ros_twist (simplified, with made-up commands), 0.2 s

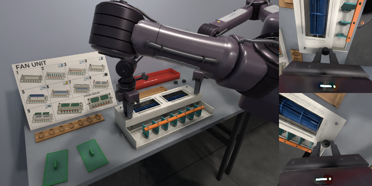R 398 -115 99, -1 1 -100, 37 -93 -1, 34. L 471 273 97, 0 0 -100, -99 16 0, 24. Base. Camera -39 653 569, 65 -56 -51, -65 -76 1

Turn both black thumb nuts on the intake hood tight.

right_twist: {linear: {x: -0.003, y: 0.001, z: 0.001}, angular: {x: 0.01, y: -0.03, z: 1.93}}
right_gripper: {position: 0.034}
left_twist: {linear: {x: 0.000, y: 0.000, z: 0.000}, angular: {x: 0.00, y: 0.00, z: 0.00}}
left_gripper: {position: 0.000}
cmd_vel: {linear: {x: 0.000, y: 0.000}, angular: {z: 0.00}}
